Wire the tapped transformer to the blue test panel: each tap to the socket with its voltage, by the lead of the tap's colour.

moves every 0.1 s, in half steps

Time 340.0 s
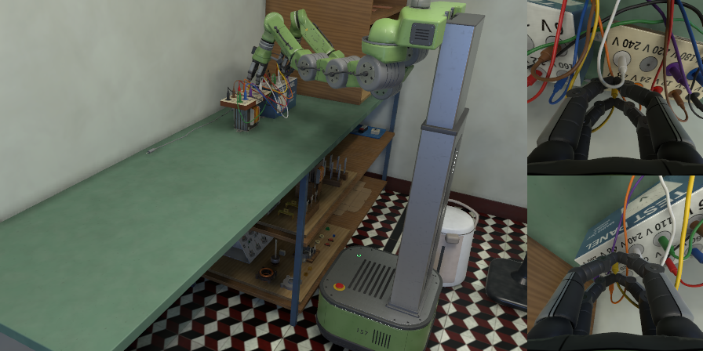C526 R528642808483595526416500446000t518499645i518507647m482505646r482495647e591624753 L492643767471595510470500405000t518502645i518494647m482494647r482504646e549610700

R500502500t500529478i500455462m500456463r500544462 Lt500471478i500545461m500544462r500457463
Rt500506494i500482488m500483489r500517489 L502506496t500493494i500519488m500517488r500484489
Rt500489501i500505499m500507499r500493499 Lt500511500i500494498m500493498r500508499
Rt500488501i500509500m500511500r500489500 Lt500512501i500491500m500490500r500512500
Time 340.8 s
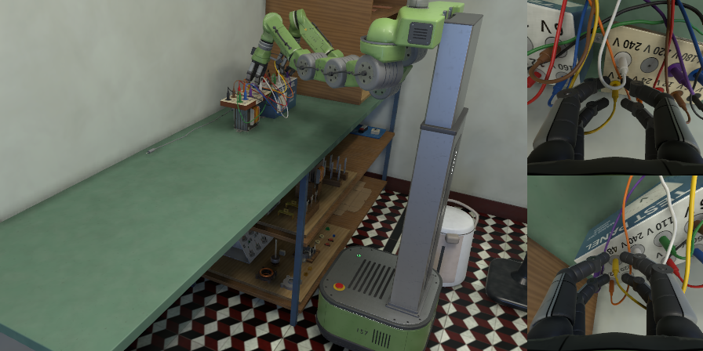C526 R528643809484596524416500446013t518485647i518515647m482518646r482483646e591623753 L492643768472596508470500405014t518515647i518485646m482483646r482518646e549610700

R502482495m500499501 L507476494t500504500i500496500m500498500r500505501
R503468493t500496500i500504500m500503501r500495501 L510452493
R504458491 L512434492
R507454490m500504500r500498500 L515428487t500502500i500498500m500498500r500501500
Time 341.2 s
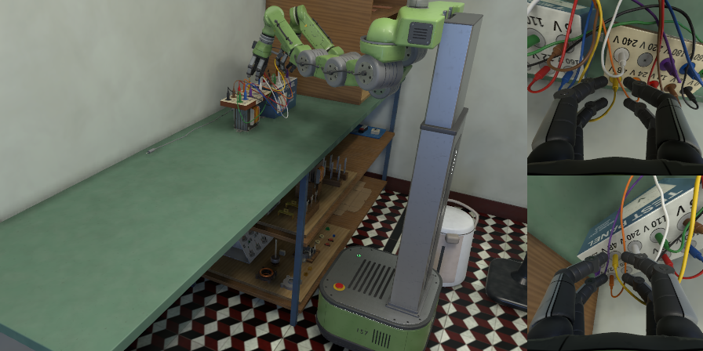C526 R528638808484596524416500446019t518482646i518517647m482519647r482479647e591619753 L494635767472596509470500405021t518519647i518482647m482481646r482522647e549606701

R508448488m500501499r500501500e502456496 L515434476497504503500m500499500r500499500e498478504
R508448488r500502500 L513444462493506506500r500498500
R511452490503502499500m500499500r500502500 L507466440485512509500
R514460493505502498500 L503486420479516513500
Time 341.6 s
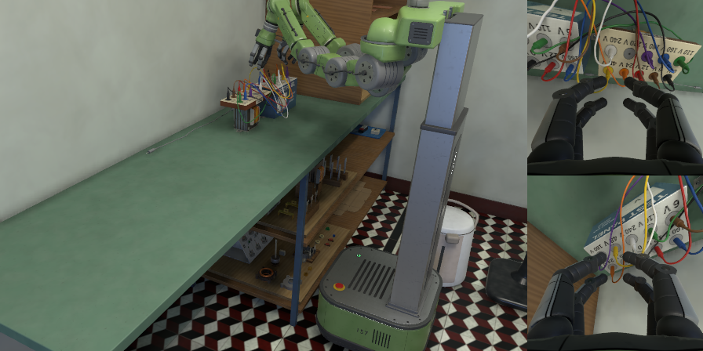C526 R530627806484596525416500446022t518481646i518519647m482520646r482480647e591610752 L496624760469595506466494406024t518520647i518480647m482480646r482521647e549605701

R518472495510502498500 L498500411476518514500
R521482498512504497500 L499504410476518515500
R526490501516506494500 L498506405476518515500
R532496506520506494500 L499506399473520516500
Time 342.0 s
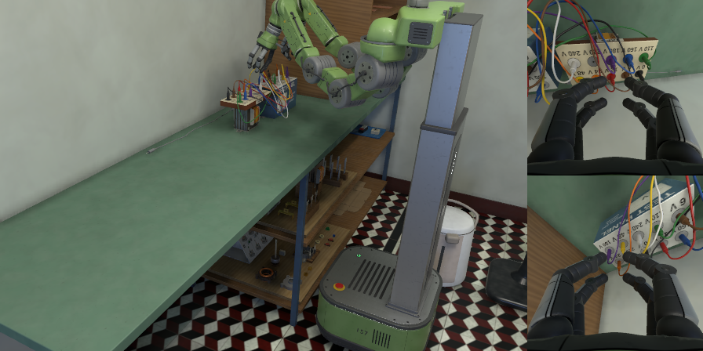C526 R534623807488593533414507449022t518481646i518519647m482519647r482481647e593609749 L495624743458591496455476414024t518520647i518480647m482480646r482520647e554611691

R536502507525506493500e520522474 L495506393470522517500
R538504508526508492500e518530475 L496506391470522517500
R538504508526508492500e508542482 L496506391472522518500e541520418
R539506511526508492500e501530492 L494508390470522519500e544522415
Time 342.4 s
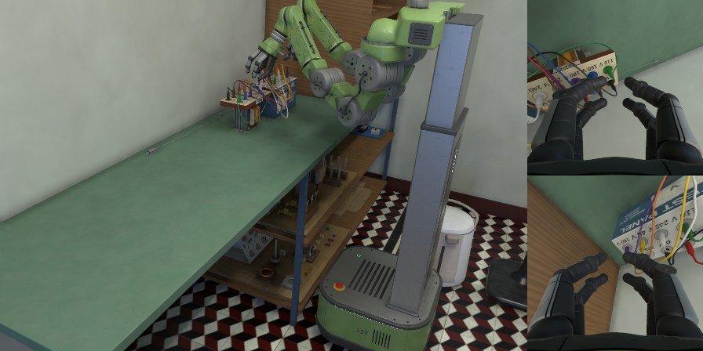C526 R542624810494587550413520456022t518481646i518519647m482519647r482481647e597616744 L493625721446583488447455429024t518520647i518480647m482480646r482520647e561619677

R540504509526508492500 L491504391471522520500
R540508509527510492500 L493508392470522519500
R539506511527510492500 L494504395470522517500
R539506511526508492500 L493504396469522515500
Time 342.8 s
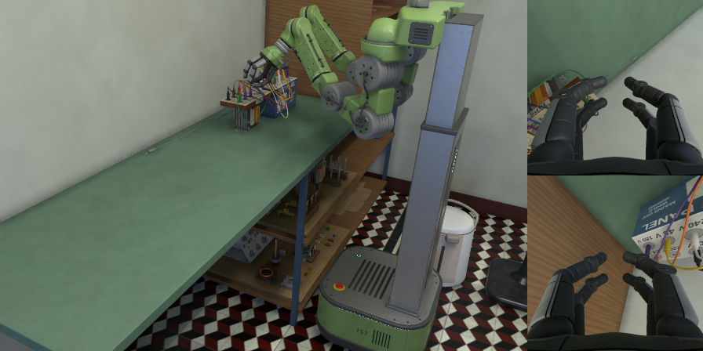C526 R550625813502576565411532466022t518481646i518519647m482519647r482481647e601624740 L491625699432572483444435449024t518520647i518480647m482480646r482520647e569628661

R539506511526508492500 L492498405470522513500
R539504511525508493500 L493490422469520506500
R541504512525508493500 L491482437467520501500
R538504513524506495500 L490478449465520495500
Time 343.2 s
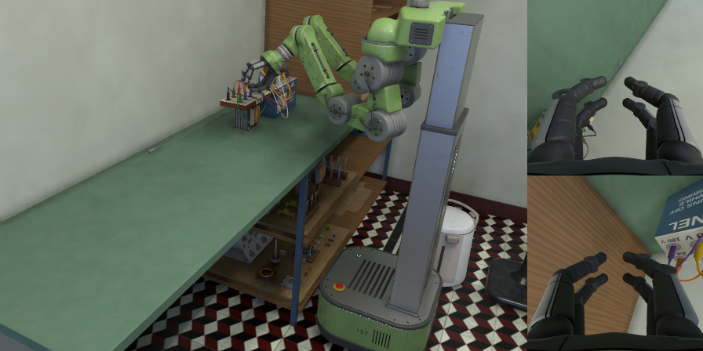C526 R559625815510563577412541477022t518481646i518519647m482519647r482481647e606632736 L489623682426564480441424473024t518520647i518480647m482480646r482520647e573635652

R537504510521506498500 L488478453466520494500
R539498506514502502500 L489474456466520494500
R539492502509498509500 L492476455466520494500
R538486497503494517500 L492474455466520492500
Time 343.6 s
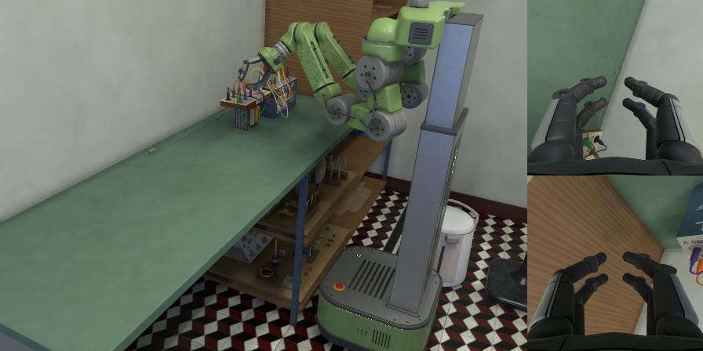C526 R566625817510554584411542483022t518481646i518519647m482519647r482481647e612639733 L487618673426562475436423502024t518520647i518480647m482480646r482520647e571634651

R537484495501492522500 L491474457466520492500
R538480493498490523500 L491474457466520494500
R538480493497488523500 L491474457466520494500
R538480493496488524500 L490474458466520494500
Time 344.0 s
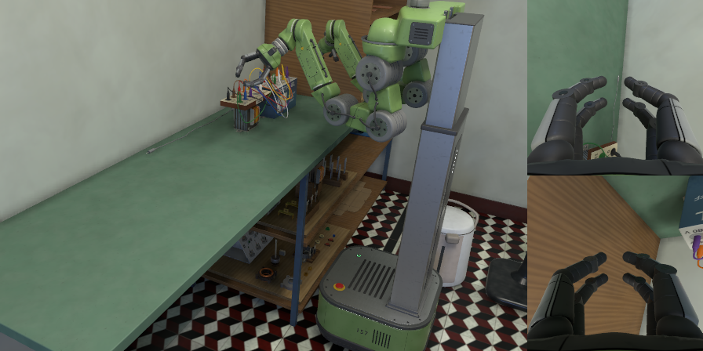C526 R573621816494555583407527476022t518481646i518519647m482519647r482481647e619642731 L484613664425560471434431529024t518520647i518480647m482480646r482520647e569634649

R536480492498488525500 L490474458468520493500
R536480492498488525500 L490476458468520493500
R538480493496490524500 L490476458466520494500
R537482495496490524500 L490476458466520494500
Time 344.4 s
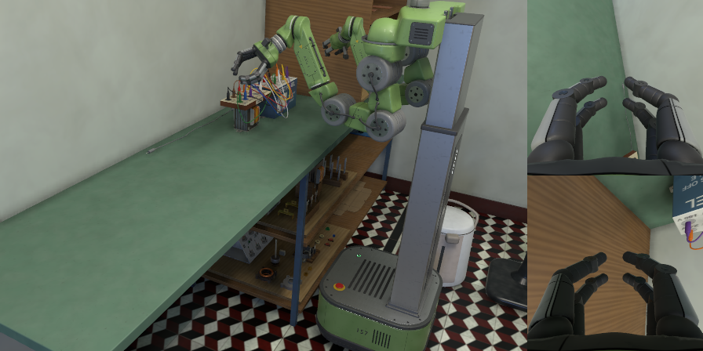C526 R580617815477554581406509468022t518481646i518519647m482519647r482481647e626645731 L482608656424557469437445554024t518520647i518480647m482480646r482520647e567633648

R536482494496488524500 L492476459466520492500
R536482492497488523500 L492478459466520492500
R536480492497488523500 L491476461468522494500
R538480493497488523500 L491476461468520494500
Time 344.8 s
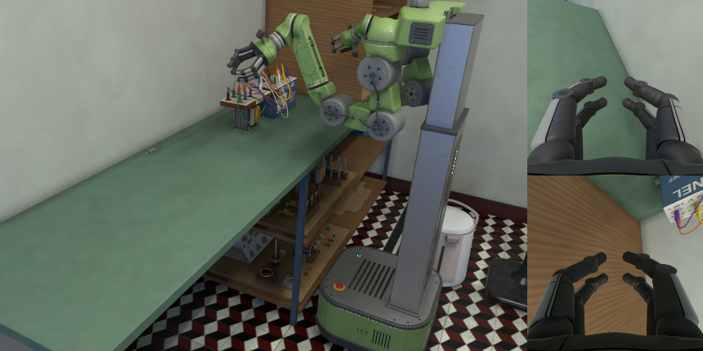C526 R587614813462551577409492460022t518481646i518519647m482519647r482481647e631648731 L479603647422553467444464574024t518520647i518480647m482480646r482520647e565633646

R538480493497490523500 L492478459470518493500
R536482492498492519500 L492476455476514496500
R529482493499494513500 L494480460484510497500
R518488495499496506500 L497488477
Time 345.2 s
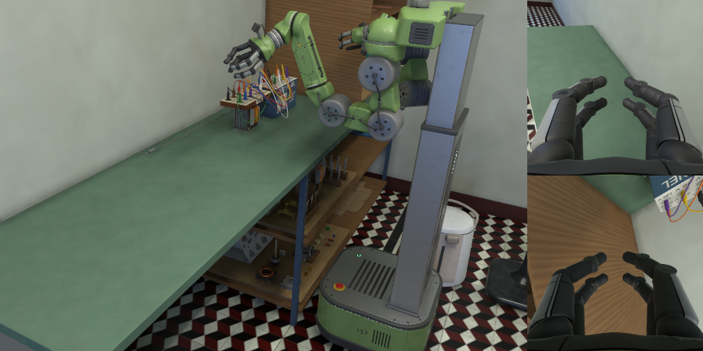C526 R594610812450546574413480454022t518481646i518519647m482519647r482481647e634649733 L477598639420550466451480585024t518520647i518480647m482480646r482520647e563633643

hold
hold
hold
Re494512524 Le456530520
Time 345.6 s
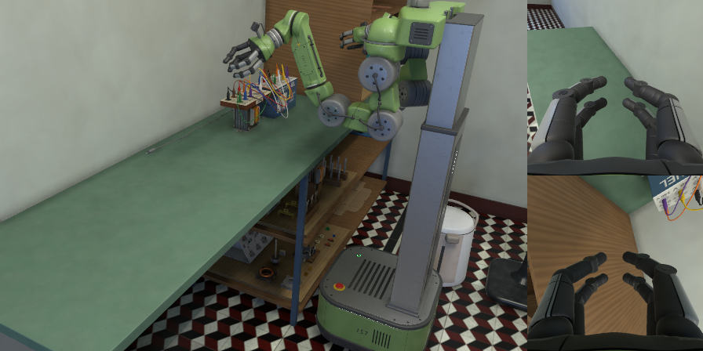C526 R594609812449546573414479454022t518481646i518519647m482519647r482481647e635649733 L477598638420550466452480585024t518520647i518480647m482480646r482520647e563633643

hold
hold
L502500501
L503500499
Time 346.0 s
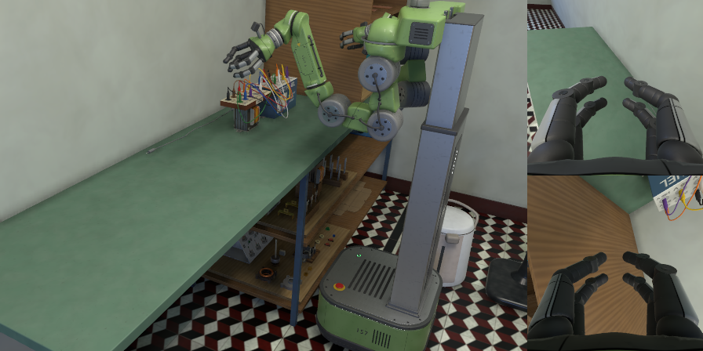C526 R594609812449546573414479454022t518481646i518519647m482519647r482481647e634651736 L477598639420550466452480585024t518520647i518480647m482480646r482520647e563633643

hold
hold
hold
R503504499 L503504499
R503514499e500516500 L503514499e495518502
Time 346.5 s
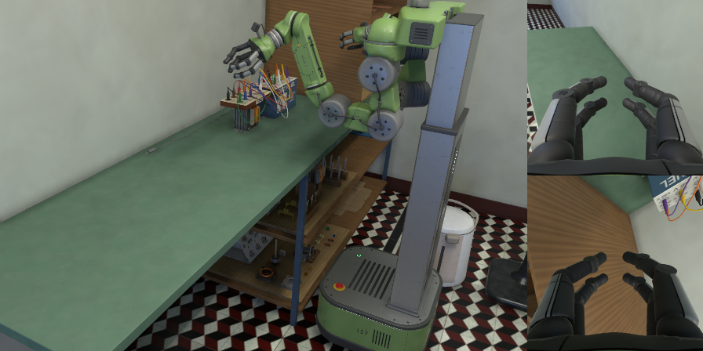C526 R595610812449546573414479454022t518481646i518519647m482519647r482481647e634651736 L477599639420550466452480585024t518520647i518480647m482480646r482520647e563633643

R501526498e499528502 L501526498e495530502
R500538500e499540502 L501538498e497540501
R500546500e502546496 L501546498e501546498
R503554499e501554494 L503554499e503554499
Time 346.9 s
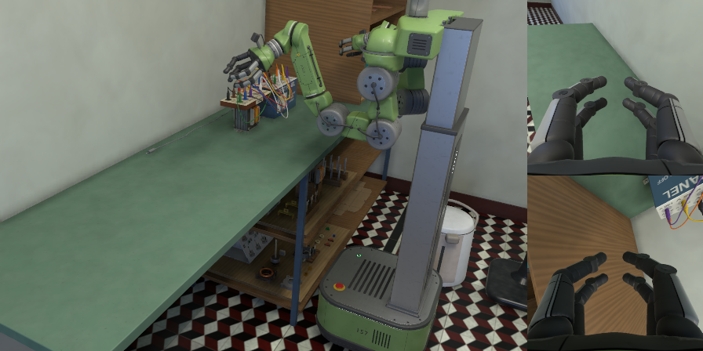C526 R594619812449546573414479454022t518481646i518519647m482519647r482481647e634659736 L477608639420550466452480585024t518520647i518480647m482480646r482520647e563641643

R503552497e502552496 L503552499e503552499
R502548496e501550498 L501548498e500550500
R501546498e500546500 L501546498e500546500
R501544498e499544502 L501544498e500544500
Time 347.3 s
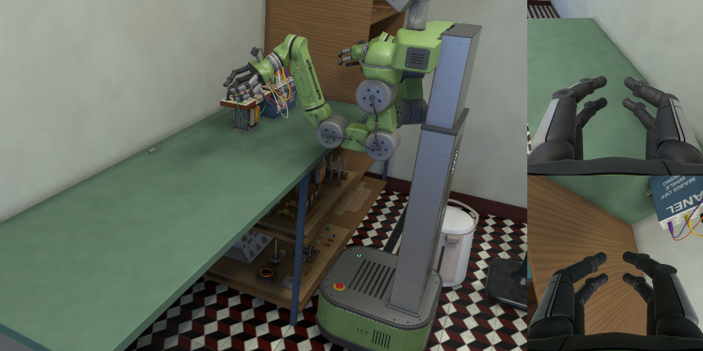C526 R594629812449546573414479454022t518481646i518519647m482519647r482481647e634669735 L477618639420550466452480585024t518520647i518480647m482480646r482520647e563652643

R503542499e499544502 L503542499e500544500
R503542499e499544502 L503542499e497544501
R501544498e500546500 L503544499e500546500
R501546498e500546500 L501546498e500548500
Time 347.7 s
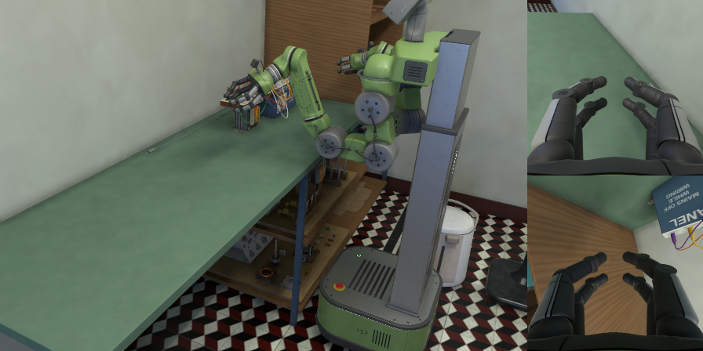C526 R594639812449546573414479454022t518481646i518519647m482519647r482481647e634679735 L477628639420550466452480585024t518520647i518480647m482480646r482520647e563661643

R501544498e500546500 L501544498e500546500
R503542499e499542502 L501540498e498544499
R503542499e500544500 L503542499e500544500
R503542499e500542500 L503542499e500544500
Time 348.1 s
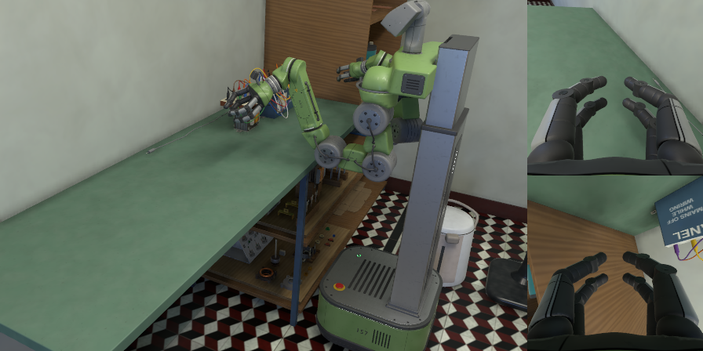C526 R595648812449546573414479454022t518481646i518519647m482519647r482481647e634688735 L477637639420550466452480585024t518520647i518480647m482480646r482520647e563670643

R501534498e498538504 L501536498e497538501
R501524498e498530510 L501524498e495528502
Re498514505 L501512498
Re499504502 L503502499e497506501
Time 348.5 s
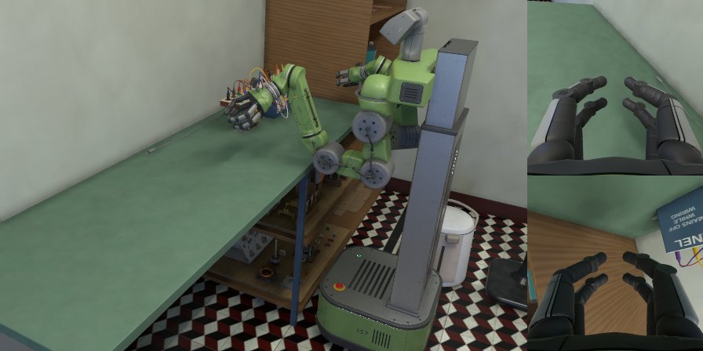C526 R594652812449546573414479454022t518481646i518519647m482519647r482481647e634694736 L477641639420550466452481585024t518520647i518480647m482480646r482520647e562676643

hold
hold
hold
L462508516499502497500e466500513
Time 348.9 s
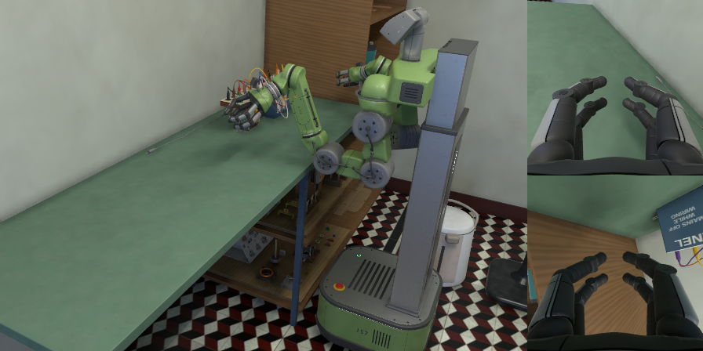C526 R595652812449546573414479454022t518481646i518519647m482519647r482481647e634694736 L477641639420550467452480585024t518520647i518480647m482480646r482520647e562676643

L425516535500504496500e440496522
L406520544501506494500e433488523
L407518542501506494500e440484522
L410516541502506495500
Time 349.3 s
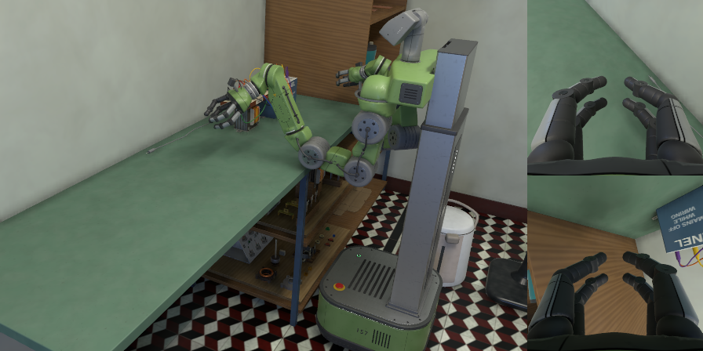C526 R594652812449546573414479454022t518481646i518519647m482519647r482481647e634694737 L458646648422554469454483587024t518520647i518480647m482480646r482520647e550674648

L409516543502508496500
L408520545499508497500
L408524545497508497500
L411528544494506499500
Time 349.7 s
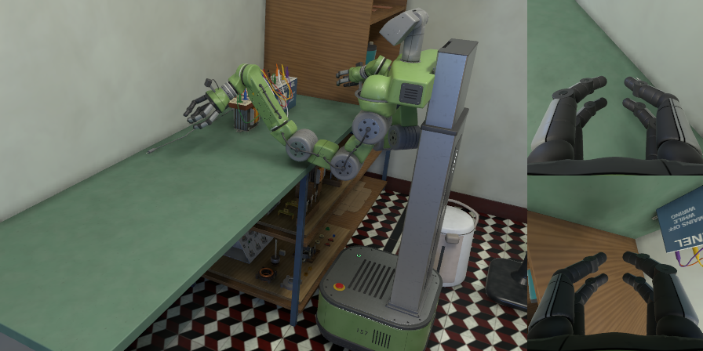C526 R594652812449546573414479454022t518481646i518519647m482519647r482481647e634694737 L438650657423557472457486589024t518520647i518480647m482480646r482520647e539669653

L411530542493506501500
L414534541490506502500
L414536541488508503500
L413538543487508505500
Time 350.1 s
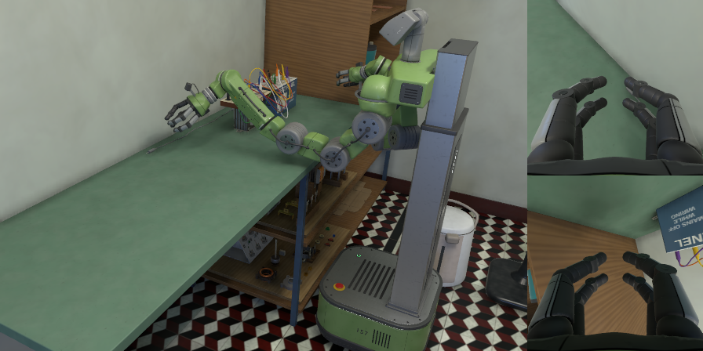C526 R594652812449546573414479454022t518481646i518519647m482519647r482481647e634694737 L420657666422554470460493591024t518520647i518480647m482480646r482520647e530664657

L415538543488508503500
L421540539489506504500
L430542535491506505500
L449550526494506504500
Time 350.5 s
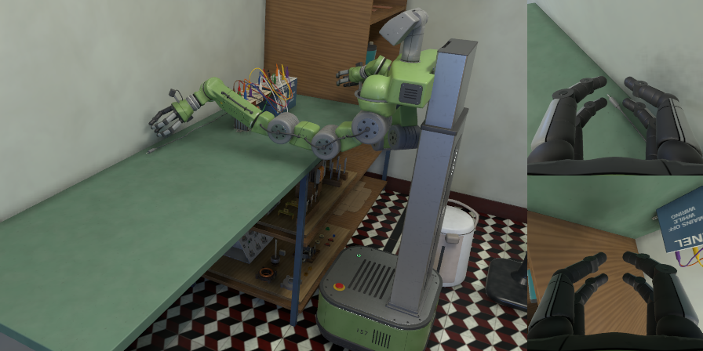C526 R594652812449546573414479454022t518481646i518519647m482519647r482481647e634694737 L404666673420551468463499593024t518520647i518480647m482480646r482520647e522657662

L469550517497504503500
L488534508
L497512501
hold
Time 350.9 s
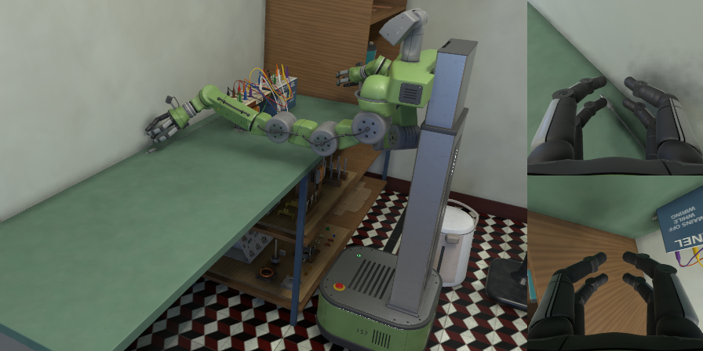C526 R594652812449546573414479454022t518481646i518519647m482519647r482481647e634694737 L401672675419550469464500593024t518520647i518480647m482480646r482520647e520656663

hold
L502516501
L504534502500502500500
L505540502
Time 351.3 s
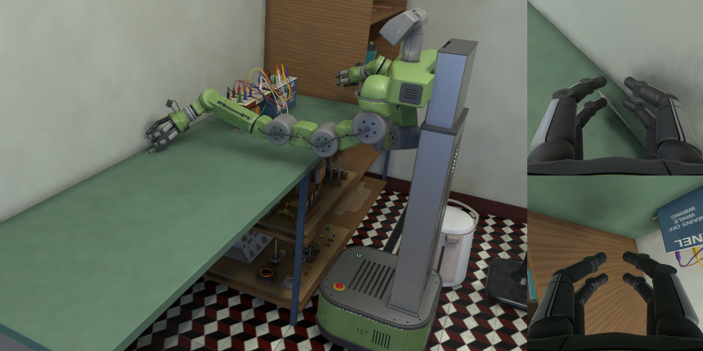C526 R594652812449546573414479454022t518481646i518519647m482519647r482481647e634694737 L401677675419550469465500594024t518520647i518480647m482480646r482520647e521658663

L504532500
L503526499
L503520499
L503512499
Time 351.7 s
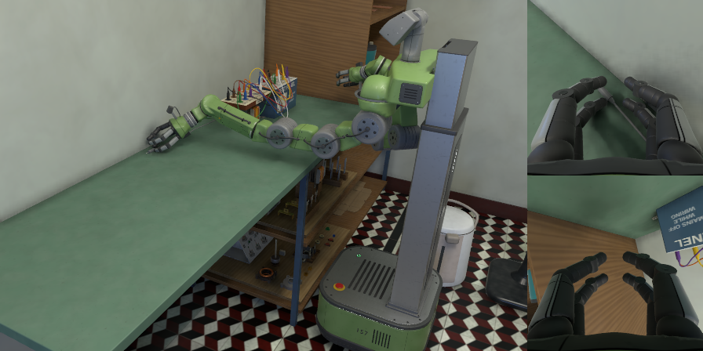C526 R594652812449546573414479454022t518481646i518519647m482519647r482481647e634694737 L401682676419550469465500594024t518520647i518480647m482480646r482520647e522662662

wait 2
Lt500497500i500503500m500502500r500497500
Lt500495500i500505500m500505500r500495500
Lt500495500
Lt500495500i500505500m500505500r500494500
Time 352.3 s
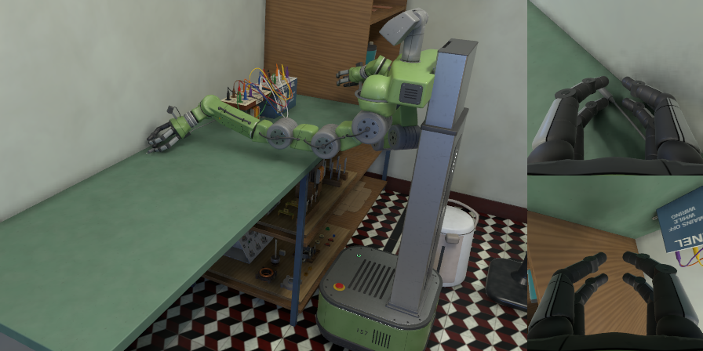C526 R595652812449546573414479454022t518481646i518519647m482519647r482481647e634694737 L401681676419549470465500594016t518516647i518484647m482483646r482519647e522662662

Lt500495500i500505500m500505500r500493499
Lm500505500r500493499
Lt500497498i500505498m500505498r500493497
Lt500493497i500510496m500510496r500488495
